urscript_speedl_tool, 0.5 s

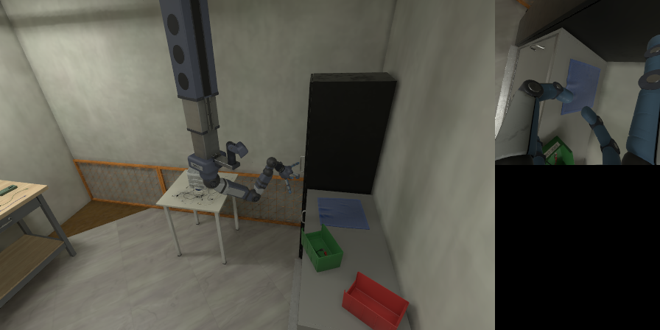R 282 1006 1501, 68 70 23, 64 -42 -64, 23, tips 0 -20 133, 115 0 129, 0 19 133, -113 0 131. Base. Camera 2142, -3 50 86, 100 6 0

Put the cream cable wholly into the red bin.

speedl(in_tool([0.000, 0.000, 0.000, 0.00, 0.00, 0.00]), a=5)
rq_move(215)
set_thumb([0.000, 0.000, 0.000])
set_index([0.000, 0.000, 0.000])
set_middle([0.000, 0.000, 0.000])
set_ring([0.000, 0.000, 0.000])
set_base([0.006, 0.002, 0.309])
